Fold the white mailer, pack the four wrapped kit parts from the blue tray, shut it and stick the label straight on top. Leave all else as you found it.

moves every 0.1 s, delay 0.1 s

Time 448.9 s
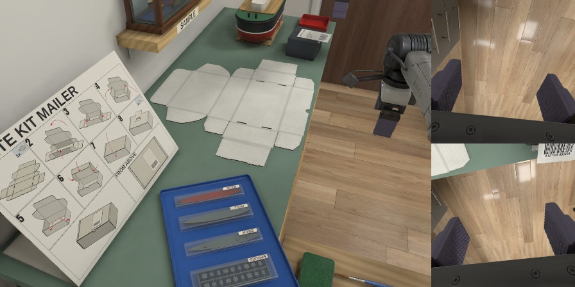C542 R598608531500600500535500594094e673574563 L598631416500600500535500594094e603595335

hold
B505500496
B516500485
B532500470
B547501457
B557503448
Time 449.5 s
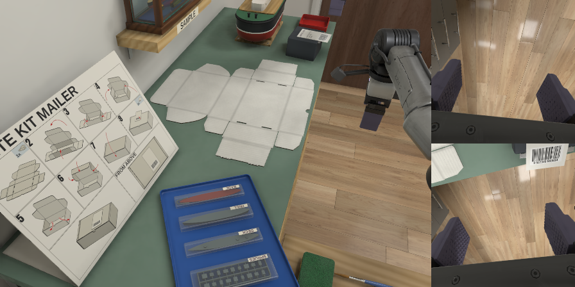C542 R597608540500600500540500592094e672574566 L591631425500600500540500592094e594595342

B559505445
B555506448
B546507456
B533507468
B517504483
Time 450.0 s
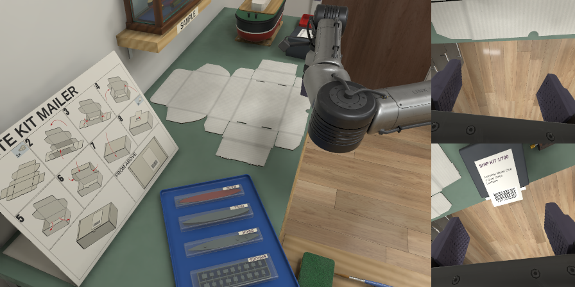C542 R591607568500600500556500583094e671574581 L564630456500600500556500583094e554595374

hold
hold
hold
hold
hold
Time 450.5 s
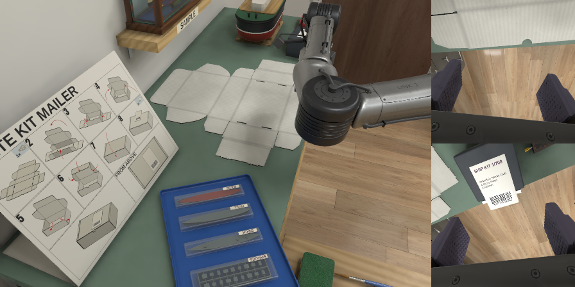C542 R591608570500600500557500582094e671574582 L563631459500600500557500582094e548595379

hold
hold
hold
R500503489503494502460 L488501504500497500471
R500506478506487504460 L474502509500493500500
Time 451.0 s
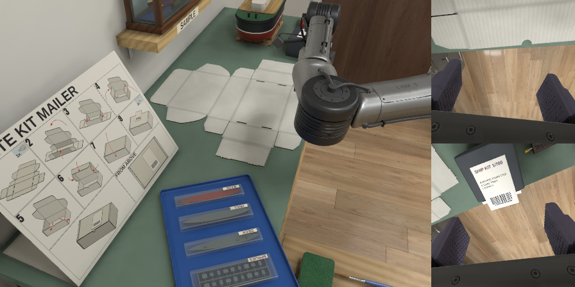C542 R591608570500600500557500582094e671574582 L562631459500600500557500582094e548595379

R499509467508481506460 L457503515500489500500
R499510463509478507500 L446504520500486500500
R499511459509476507460 L444507521500486500500
R499510459510476507463 L451512518500488501500
R499511459510476507500e492497496 L466523511500491501500
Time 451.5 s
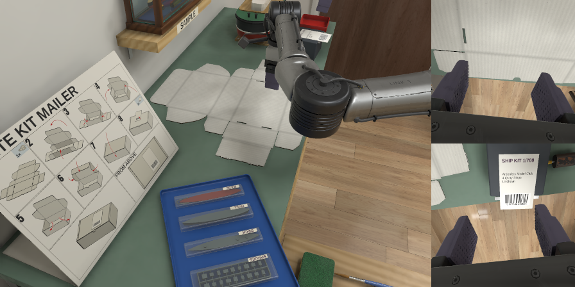C542 R591613552486598513524491597068e670575582 L539633468501600500539500592074e547596386

R499511459510476507500e490498495 L481533506500495501500
R499511458509476507500e487500494 L493535502e500512503
R499510458509476507500 L498529501e501509500
R499510458510476507500 L500516500
R499510458510477507500 L500506500
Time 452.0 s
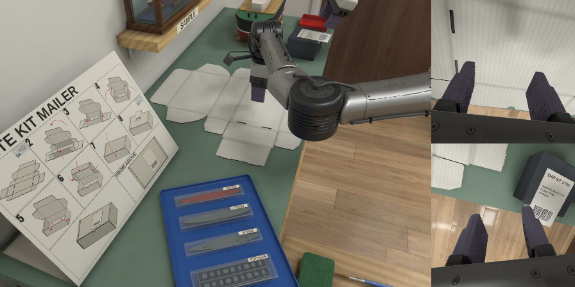C542 R590618531467592520485474595045e664575580 L532647470500600499533500594065e546601390

R499510458509477508500
R499510457509476508500
R499511457510476507500
R499510457510476507500
R499510457510476507500e476499481
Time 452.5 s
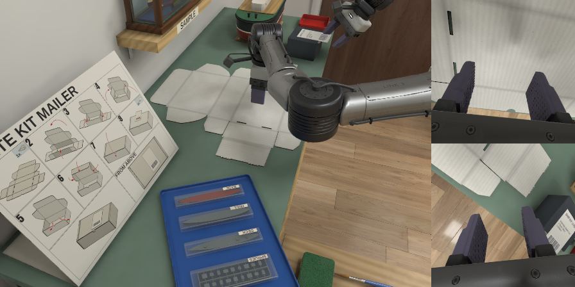C542 R589623509447583518453454575045e653576573 L532648470500600500533500594065e546602390

R499510457510476507500
R499509456510477507500
R500510457509477507500
R500513458509477507500
R500518461509479507500
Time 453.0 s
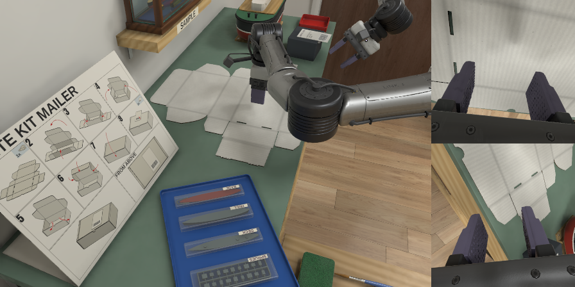C542 R589628487432573506435436542045e641577563 L532648470500600500533500594065e546602390

R500528472506485505500
R500536484503491503500e487522487
R501535494501496501500e493523494
R501526498
R500515500
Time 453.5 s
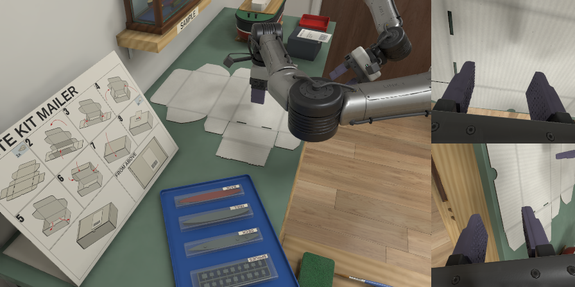C542 R589643476427568498433429523045e632585555 L532648470500600500533500594065e547602390

hold
R500501501
hold
L500502500
L500510500
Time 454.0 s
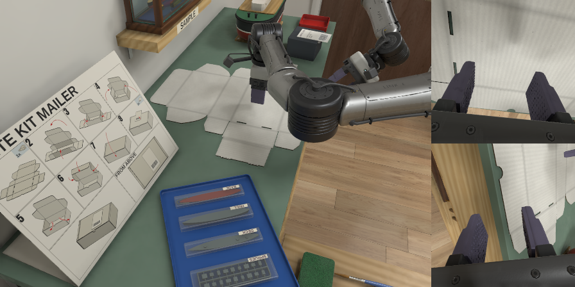C542 R589646477427568498433429523045e632589555 L532648470500600500533500594065e546602390

R501500500501500500500 L500520500
L501528500
L501530500501499500500
L500523500
L500515500500500500500
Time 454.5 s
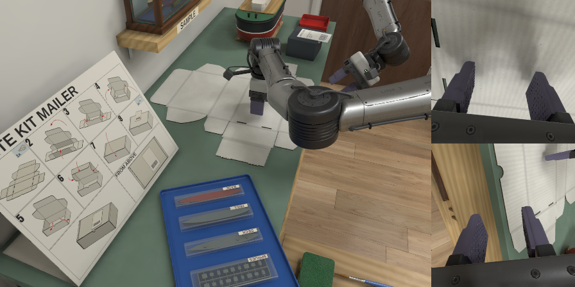C542 R589646477427568498433429523045e632589555 L532659470500600500532500595065e547607390

L504508499
L510505497
L519505494
R502500500 L527505490e502500487
R502500500 L532505488e502499486
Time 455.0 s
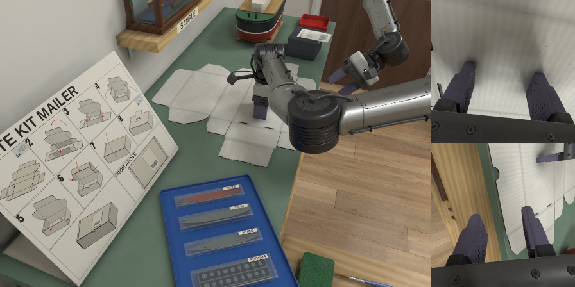C542 R589646477427568498433429523045e632589555 L536661469500600500532500595065e548609388

L532505488
L529505490
L524505492
L516505494
L508505497
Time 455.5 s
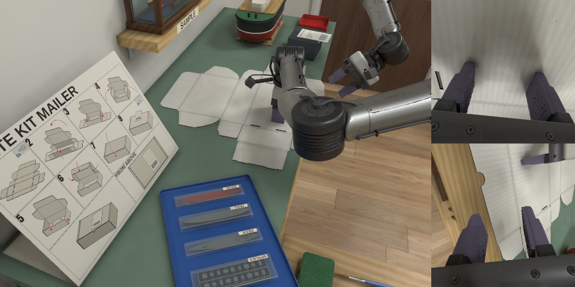C542 R589645477427568498433429523045e632589555 L548661464499600500532500595065e549609383

hold
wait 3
R503501499
hold
hold
hold
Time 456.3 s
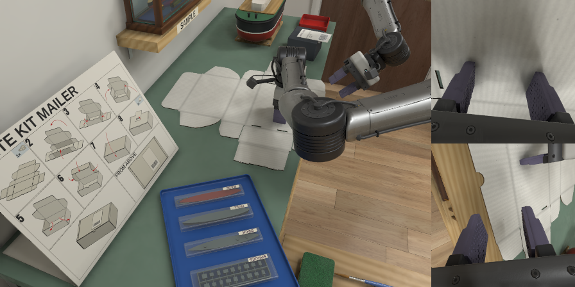C542 R589646477427568498433429523045e632589555 L549661464500600500532500595065e549609382

R497503504500498500500
R493507507500497500500
R493518507500497500500
R496528504
R495532502
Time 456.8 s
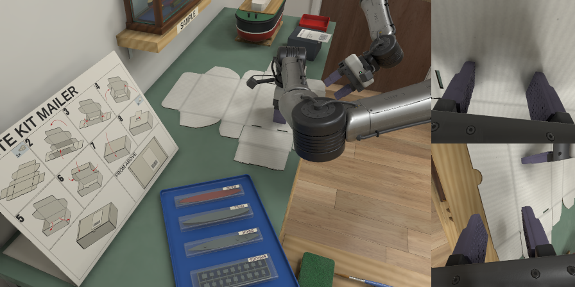C542 R586650479427568496433429520045e633591557 L549661464500600500533500595065e549609382

R492529503e499517498
R487522504 L503505499
R485514505
R488504504
R493495503
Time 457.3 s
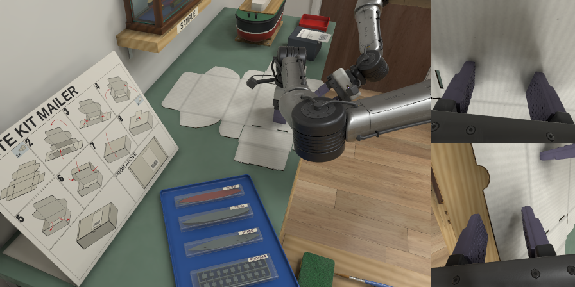C542 R580662481427568496433429520045e633599556 L549661464500600500533500595065e549609382

R495485502
R495480502
R490479503
R485481504500500500500
R482485505
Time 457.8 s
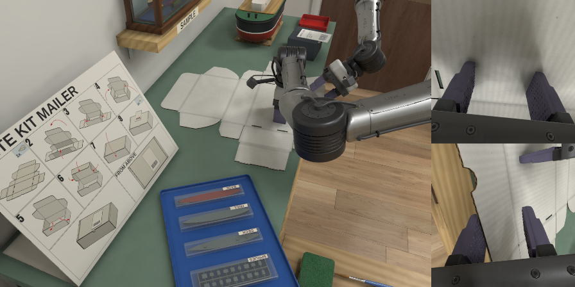C542 R577654482427569495432430520046e634593557 L549661464500600500532500595065e549609382

R482489505
R488494503e499492499
hold
hold
hold
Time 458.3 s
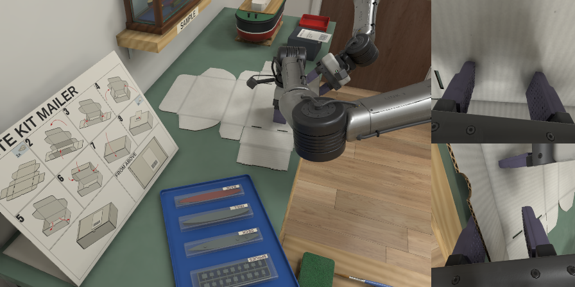C542 R571651484428569495432430520045e633589556 L549661464500600500532500595065e549609382

R500501500500500501494
R501503500
R502505501500499500500
R502506501499498500500
R502506501500498500494
R502505501500498500494
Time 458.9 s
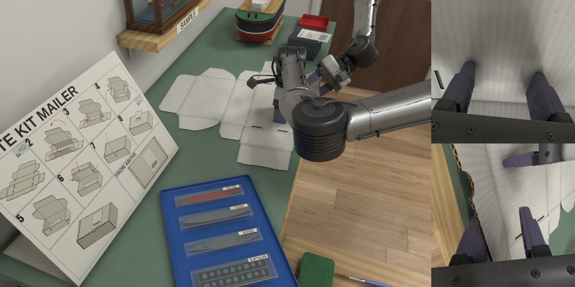C542 R572653484427568494432429519040e634590557 L549661464500600500532500595065e549609382

R502504500500499500494
R502504501500499500494
R501502500500499500494
R501501501500500500494
R500500500500500500494
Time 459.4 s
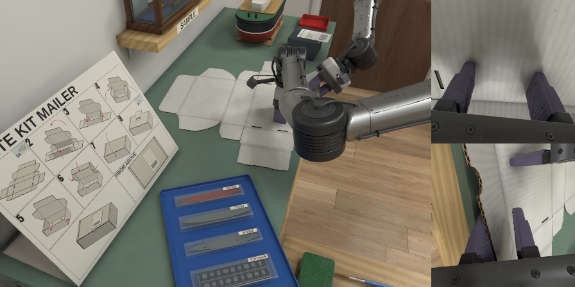C542 R573655484428568492431429517025e634592558 L549661464500600500532500595065e549609382

R500500500500500500494
R500499500500500500494
R500500501500501500494
R500500501500500500495
R500500500500500500496
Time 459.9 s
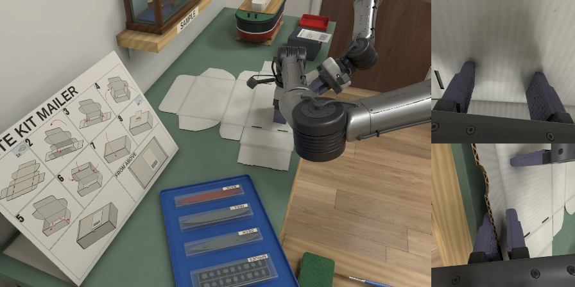C542 R573655484428568492431429517012e634592558 L549661464500600500532500595065e549609382

R500499500500500500497
hold
R501500500500500500497
hold
R501501500
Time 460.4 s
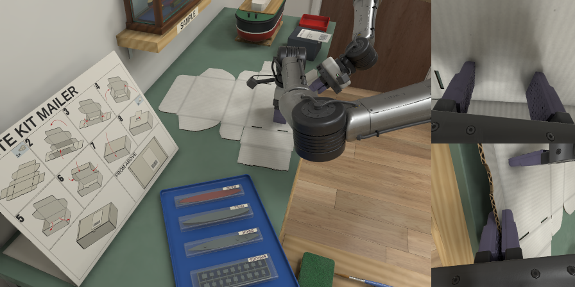C542 R573654484427568492432429517003e634592558 L549661464500600500532500595065e549609382

R501501500499501499504 L503502499500500500460
L503493499500500500460
L503481499500500499460
L500465499
R500500499499500496500 L500459495500500500460
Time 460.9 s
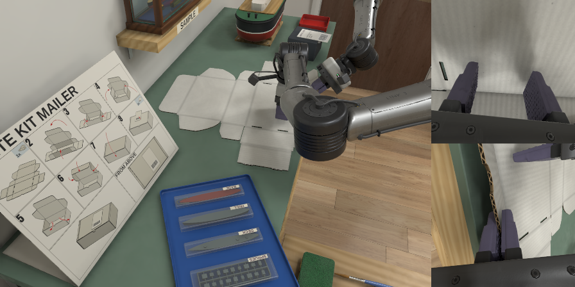C542 R573654484427568492432428517003e634592558 L550657464500600500532500595054e549607382

R498498498497501490500 L502464486500500501460
R496497497496501484500 L505475474500500501460
R496496496495502481500 L507485461501500502500
R496496495494502480500 L508492452
R496496495494502480500 L509495448500500502500
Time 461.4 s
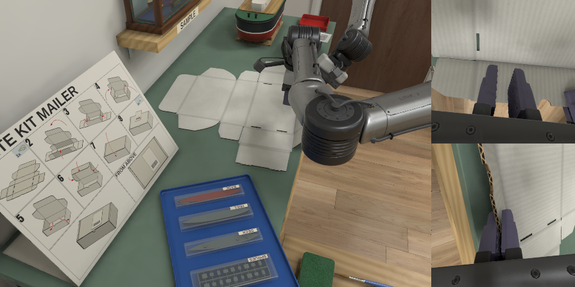C542 R571653483442581489419445522003e633585556 L552642452498600501532499595013e550601372

R496497496494502480500 L509495448500500502500
R496498496494503480500 L509494450501500502500
R496499496493503480500 L508495455501500502500
R496499496493503480500 L507496466
R496500497493502480500e492510490 L504498478500500501500
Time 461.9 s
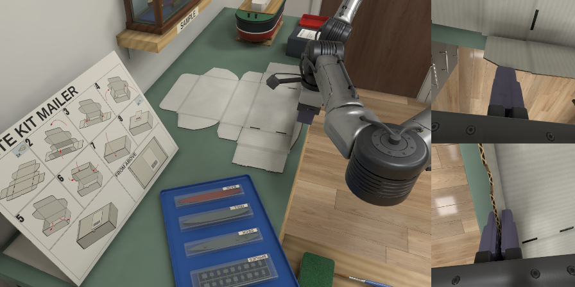C542 R569651481471594482407477529003e630580551 L556640427494600503532499595000e563596346

R496500498493502482500 L502499490
R497500497495502486500
R499500498497502492500
hold
R501501500499500499500
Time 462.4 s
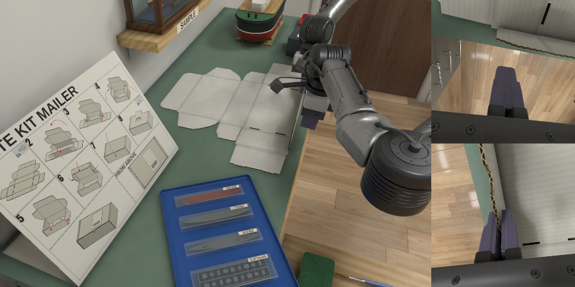C542 R567651480492597476406501533003e627585547 L556639423493600503532500595000e568595340

hold
R501501500
L499505501
L497515501
L495525502
L493530502e497505505
